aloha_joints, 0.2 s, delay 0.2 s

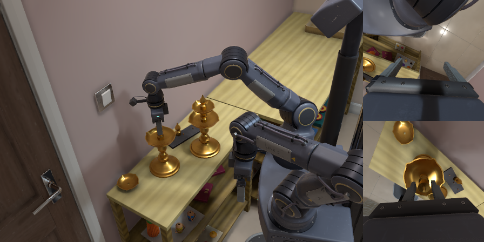R joints -30 55 -36 61 9 73 162, 599 -119 1005, 0 0 -100, 38 -93 0, 40. L joints -34 -20 -5 129 -19 82 34, 221 200 1101, 0 0 -100, 0 100 0, 110. Torso joints 540. Base. Camera 157 971 1970, 24 -74 -62, -97 -24 -7
[-0.591, -0.354, -0.083, 2.243, -0.335, 1.439, 0.592, 1.00, -0.520, 0.956, -0.620, 1.062, 0.149, 1.271, 2.828, 0.36, 0.540, 0.000, 0.000, 0.000]

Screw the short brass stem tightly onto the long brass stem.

[-0.591, -0.354, -0.083, 2.243, -0.335, 1.439, 0.592, 1.00, -0.433, 0.923, -0.430, 1.049, -0.011, 1.278, 2.025, 0.36, 0.540, 0.000, 0.000, 0.000]
